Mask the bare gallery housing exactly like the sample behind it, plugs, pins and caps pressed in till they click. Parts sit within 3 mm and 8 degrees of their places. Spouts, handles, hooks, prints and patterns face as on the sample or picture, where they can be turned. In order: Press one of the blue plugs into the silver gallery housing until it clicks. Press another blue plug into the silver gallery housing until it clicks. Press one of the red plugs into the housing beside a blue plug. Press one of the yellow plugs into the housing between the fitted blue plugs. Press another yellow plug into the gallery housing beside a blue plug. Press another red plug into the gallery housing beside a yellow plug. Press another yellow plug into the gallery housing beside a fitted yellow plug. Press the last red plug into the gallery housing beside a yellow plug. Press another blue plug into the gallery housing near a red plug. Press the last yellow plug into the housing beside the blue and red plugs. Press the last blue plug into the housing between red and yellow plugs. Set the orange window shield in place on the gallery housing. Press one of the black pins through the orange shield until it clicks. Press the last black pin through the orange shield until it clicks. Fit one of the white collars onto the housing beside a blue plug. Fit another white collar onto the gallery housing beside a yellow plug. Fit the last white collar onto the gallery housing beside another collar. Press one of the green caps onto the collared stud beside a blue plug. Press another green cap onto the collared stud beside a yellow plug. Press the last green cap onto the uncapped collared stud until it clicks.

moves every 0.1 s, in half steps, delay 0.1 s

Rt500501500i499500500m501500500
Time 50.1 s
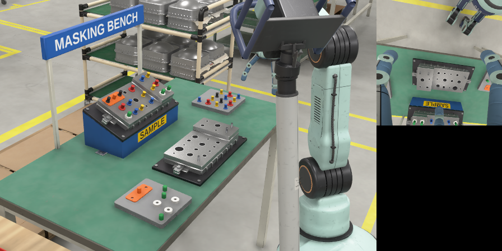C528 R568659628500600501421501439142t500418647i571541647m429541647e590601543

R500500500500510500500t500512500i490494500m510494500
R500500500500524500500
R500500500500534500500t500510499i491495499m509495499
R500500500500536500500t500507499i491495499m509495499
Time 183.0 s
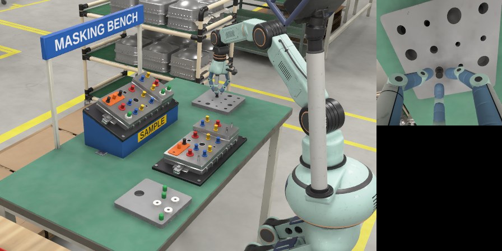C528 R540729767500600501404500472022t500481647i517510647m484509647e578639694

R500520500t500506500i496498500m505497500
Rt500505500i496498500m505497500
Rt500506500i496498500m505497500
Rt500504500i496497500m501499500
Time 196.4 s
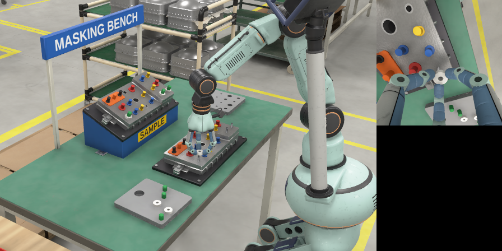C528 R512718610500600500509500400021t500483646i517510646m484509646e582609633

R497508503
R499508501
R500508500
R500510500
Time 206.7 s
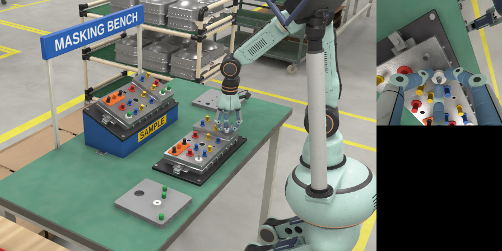C528 R540720655500600500505500400021t500481647i516509646m483508647e605602640

R500508500
hold
R500500500t500503498i495498498m507497497
hold
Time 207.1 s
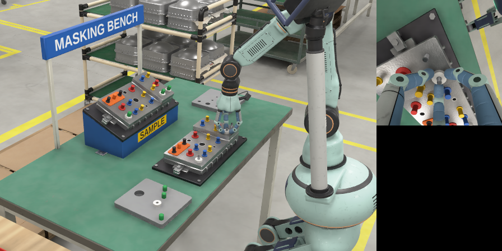C528 R540721655500600500505500400021t500481647i516509646m484509647e604602640

hold
hold
hold
hold
Rt500502500i497498499m504498499
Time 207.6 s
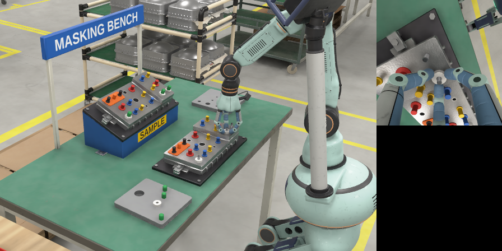C528 R540721655500600500505500400021t500481646i516509646m484509647e604602640

Rt500501500i499500500m501500500
Rt500498500i501501500m498501500
Rt500496500i503502500m496502500
hold
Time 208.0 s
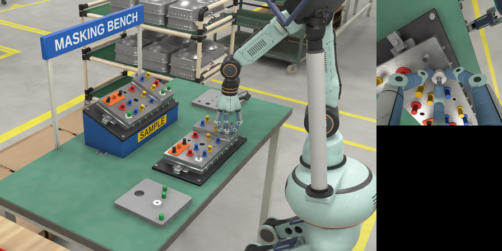C528 R540721655500600500505500400024t500480647i517510647m483509647e604602640

Rt500498500
hold
Ri501501500m499501500
Rm499501500
hold
R500496500
R500484500
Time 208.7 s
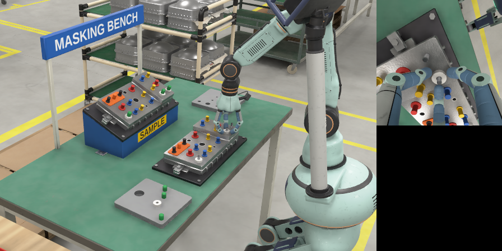C528 R540721655500600500505500400030t500477647i520512647m480511647e604602640

R497472494
R487466479t500499500i501500500
R474470460500498500500t500497500i503501500m498502500
R460476438
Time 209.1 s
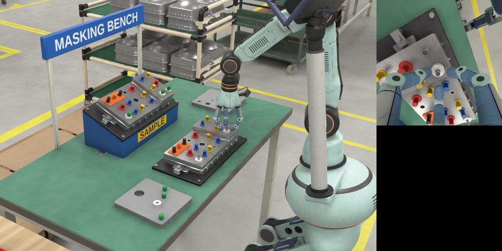C528 R539715653500600500505500400030t500477647i520512647m480511647e607602639

R450484420
R446492413499498501500
R443496410499498501500
R443498410
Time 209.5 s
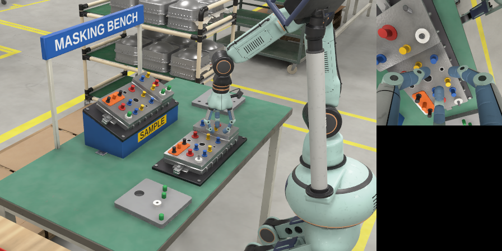C528 R528711637500600501506501400036t500474647i523513647m478513647e602602640

R442500408499498501500
R443502410
R443502410497498500500
R443500410497498500500
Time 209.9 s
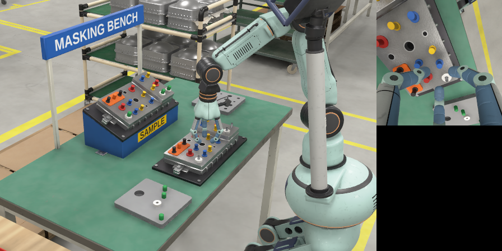C528 R516711617500600501507501400036t500474647i523513647m478513647e589606636

R443500410499496501500
R445500411
R445502411
R442502408499498501500
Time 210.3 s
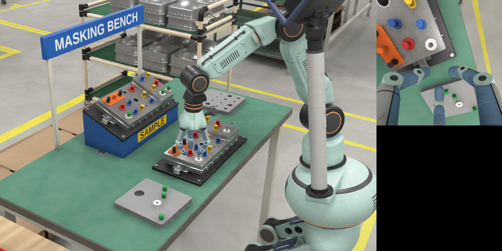C528 R503711597500600501509501400036t500474647i523513647m478513647e576612627

R443502410
R443504410499498501500
R443512410
R446524413499498501500
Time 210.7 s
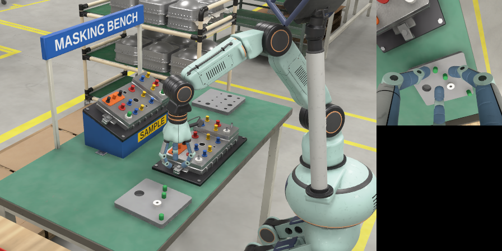C528 R490711577500600500511501401036t500474647i523513647m478513647e563621616

R452538424499498501500
R463550441499498501500
R474556460
R486546480
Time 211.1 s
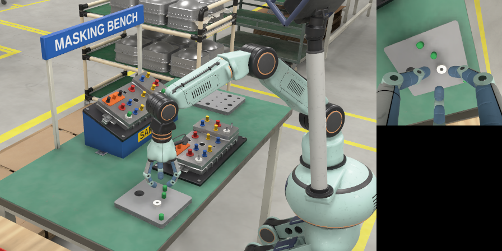C528 R479721559500600500512500401036t500474647i523513647m478513647e551638602

R496530493
hold
hold
hold
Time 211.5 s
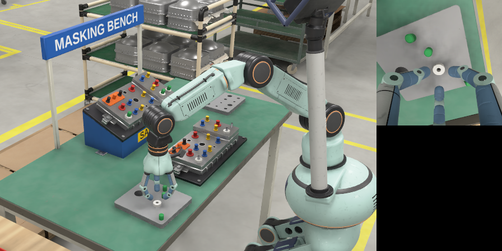C528 R478726557499600500512500401036t500474647i523513647m478513647e550640601

hold
R499508501
R497518503
R497530503
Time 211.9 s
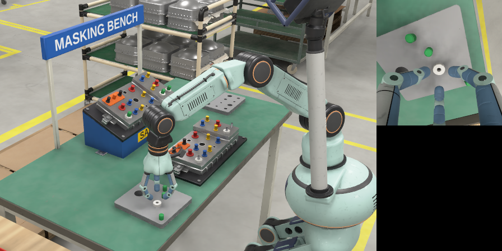C528 R478727557499600500512500401036t500474647i523513647m478513647e550640601

R499536501t500505500i495497500m505497500
R499532501
R500524500t500505500i495497500m505497500
R501512501t500505500i495497500m505497500
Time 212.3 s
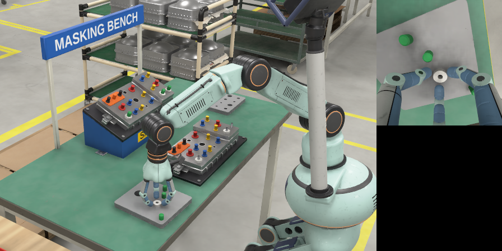C528 R478734558499600500512500401029t500478647i520511647m481511647e548642600

R501508501t500505500i495498500m505498500
Rt500505500i498499500m502499500
Rt500502499i497498498m503498498
Rt500504498i494496497m506496497
R500506500t500503498
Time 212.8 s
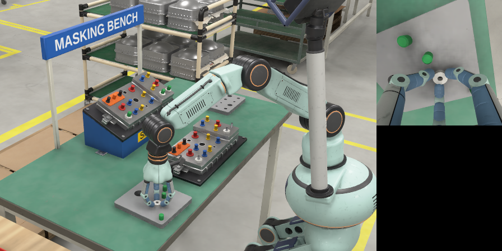C528 R478734558499600500512500401021t500482647i517510647m484510647e548642601

R500494500
R500476500
R501444504
R507422513500504500500
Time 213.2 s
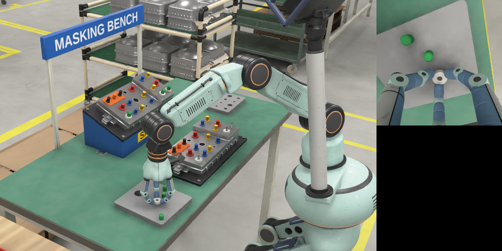C528 R478730558499600500512500401021t500482647i516509646m484509646e549641601

R518412527500506500500
R528410542501508499500
R538424564500510497500
R547446578499510499500
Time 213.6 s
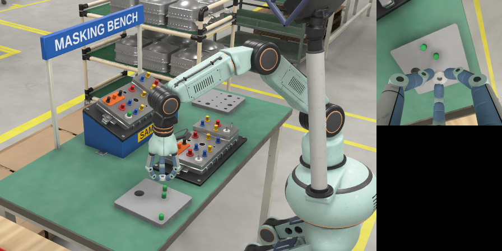C528 R483711565499600500507500400021t500482647i516509646m484509646e555631606

R554468585500510500500
R558482592501510499500
R557492593501510499500
R557498593501512499500
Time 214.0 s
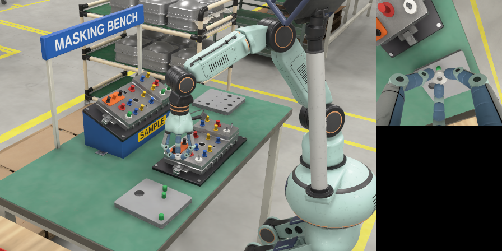C528 R495705585499600499499499400021t500482647i516509646m484509646e568617620

R560500593501512499500
R558500592501512499500
R555500592501512499500
R557500593501512499500
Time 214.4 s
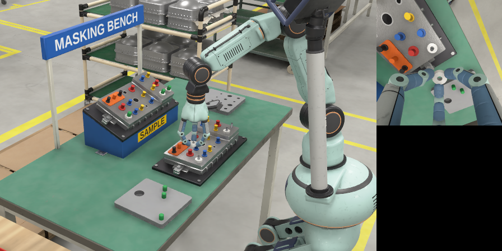C528 R508705605499600499490499401021t500482647i516509646m484509646e582609631

R558500592501512499500
R558500592501512499500
R557500593501512499500t500504498i494498498m506498498
R557500593501512499500
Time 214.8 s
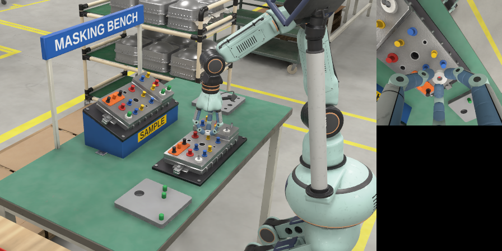C528 R522705628499600499480499402021t500482646i516509646m484509647e599603639

R557500593501512499500
R558500592501510499500
R557504593501510499500
R555510592501508499500
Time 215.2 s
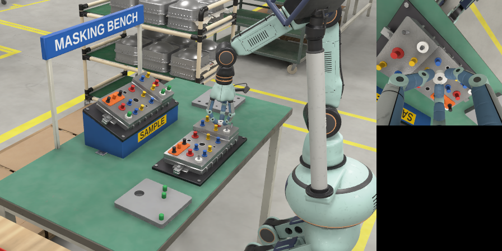C528 R536706649499600499471499404021t500482646i516510647m484509647e611601639

R550518583501506499500
R543524571501506499500
R526528545503504500500
R513528524503502500500
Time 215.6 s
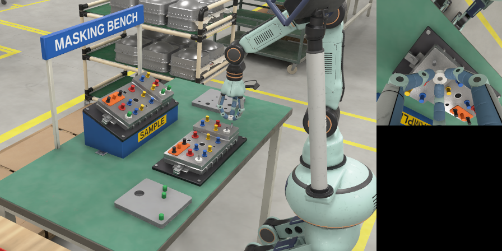C528 R545711664499600499467499406021t500482646i516510647m484509647e613601636

R503516508
hold
hold
hold
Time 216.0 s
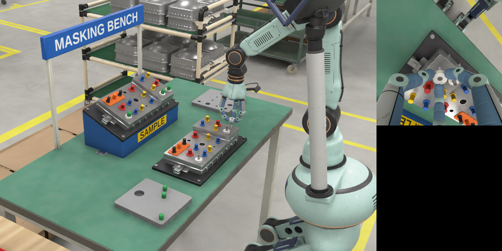C528 R546713665499600500467500406021t500482646i516510647m484509647e612601637

R500502500
R500506500
R500510500
R500512500
R500512500
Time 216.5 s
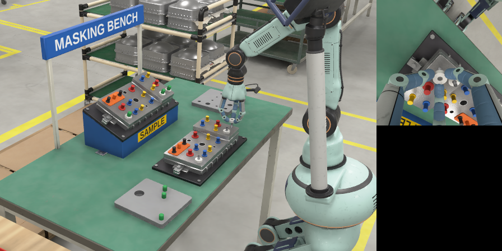C528 R546714665499600500467500406021t500482646i516510647m484509647e611601637

R500510500
R500510500
R500512500
R500512500
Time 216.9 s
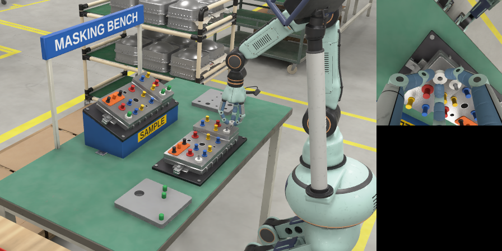C528 R546717665499600500467500406021t500482646i516510647m484509647e609601638

R500510500
R500510500
R500512500
R500512500
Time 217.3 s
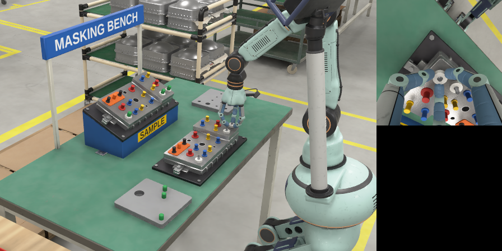C528 R546719665499600500467500406021t500482646i516510647m484509647e608601638

R500510500
hold
hold
R500500500
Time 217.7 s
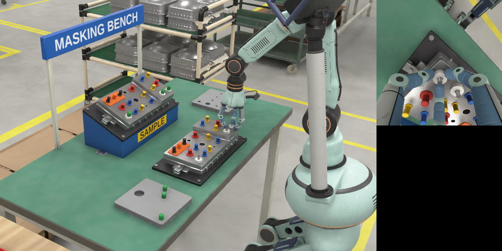C528 R546721665499600500467500406021t500482646i516510647m484509647e607602639

hold
hold
hold
Rt500502499i496498498m504499498
R500502500t500501500i499500500m501500500
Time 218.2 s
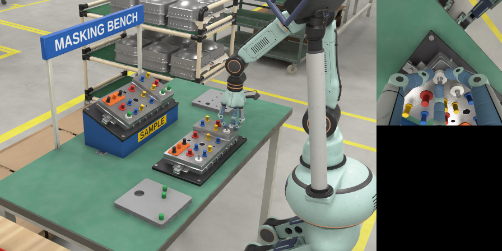C528 R546721665499600500467500406021t500482646i516510647m484509647e607602639

R500504500t500498500i502501500m498501500
Rt500496500i503502500m496502500
Rt500496500i504502500
hold
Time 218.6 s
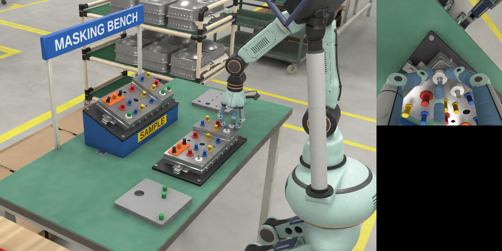C528 R546721665499600500467500406025t500479646i518510646m483510646e606602639

Ri504502501m497502501
Ri503502501m497502501
Ri504502501m496502501
Ri504503501m496503501
R500496500
R500484500m497502502
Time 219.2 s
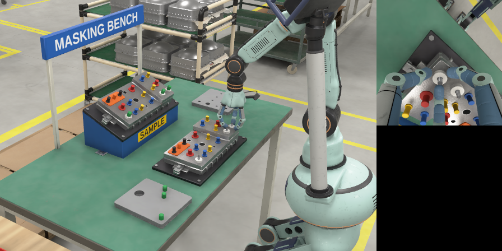C528 R546721665499600500467500406031t500477646i521512646m480512646e606602639

R496470493i500500501m499500501
R484458479t500499500i499499500m501499500
R472458461t500501500m503498499
R456468437t500504499i494496498m507496497
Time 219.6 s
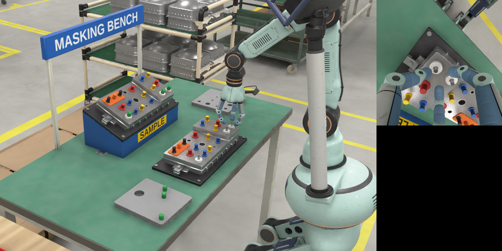C528 R543714662499600500467500406033t500477646i522513647m478513647e610601638

R443478418499498499500t500501500i498499499m502499499
R436488411499496499500t500503499i494497498m505497498
R435494410t500500501i499500500m500500501
R436498408499498501500t500503499i496497499m504498499
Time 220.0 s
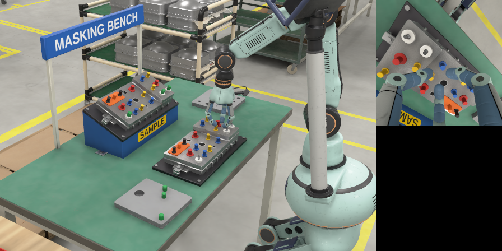C528 R531709644500600501469501405024t500480646i517510645m483510645e606602639

R439500411499496501500t500499501i501500501m498501501
R437502410
R435502410499496501500
R433502408
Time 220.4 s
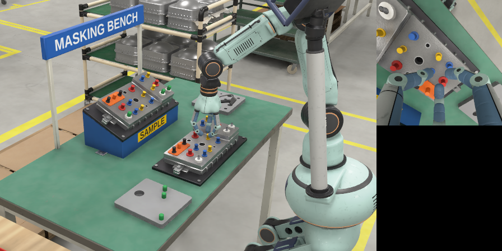C528 R517709624500600501471501404024t500480647i517510646m482510646e594604638

R436500408499498501500
R437500410499496501500
R436504408
R435508410497496500500
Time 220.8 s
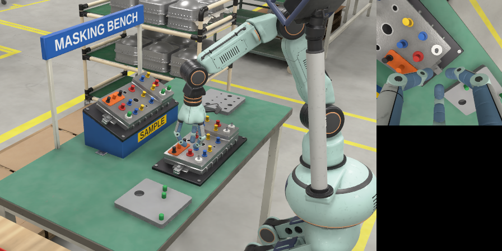C528 R502709604500600501473501404025t500479647i518510646m482510646e579610631

R436514411
R439524414499498501500
R445540422499498501500
R457556441499498501500
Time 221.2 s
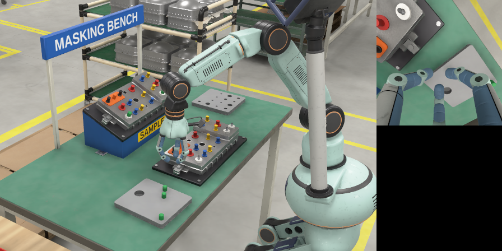C528 R489713584500600500475500403025t500479647i518510646m482510646e564619620

R473560462
R487550482499498501500
R496532496
R499514501
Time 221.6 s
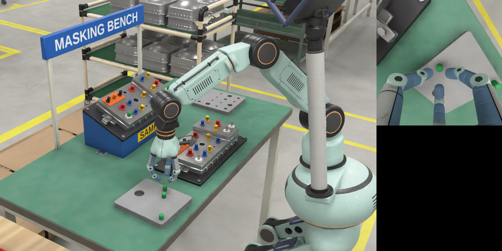C528 R483724577500600500476500403025t500479647i518510646m482510646e555629613

hold
hold
hold
R500508500
R501516501
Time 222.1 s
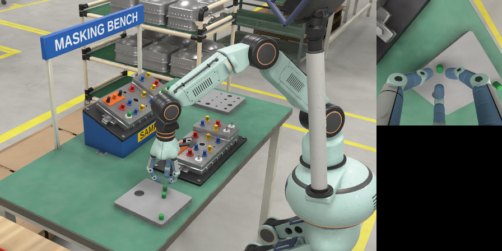C528 R483725577500600499476499403025t500479647i518510646m482510646e555629613

R501526501
R500532500t500505500i496498500m504498500
R500530500
R500520500t500506500i496498500m504498500
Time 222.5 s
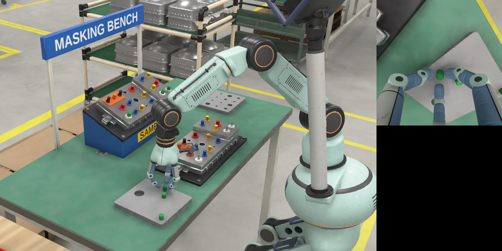C528 R483732577500600500476499403019t500483647i515509646m484509646e553631613

R500510500t500506500i496498500m504498500
R500504500t500505500i496498500m504498500
Rt500506500i496498500m504497500
R500498500t500502499i498498499m502498499
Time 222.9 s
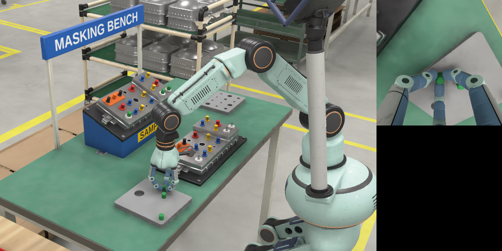C528 R483733577500600500476499403012t500488647i513508647m487508647e553632612

R500488500t500505497i494496496m507496496
R501472501t500508494i490494493m511494493
R506450506500498500500t500509495i489494494
R513430513500496500500
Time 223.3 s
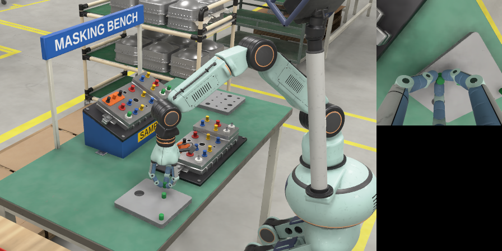C528 R484729578500600500477499403009t500489646i512507646m488507646e554630613

R528426531500494500500
R541430549500492500500
R553450563500490500500
R561472572501488499500
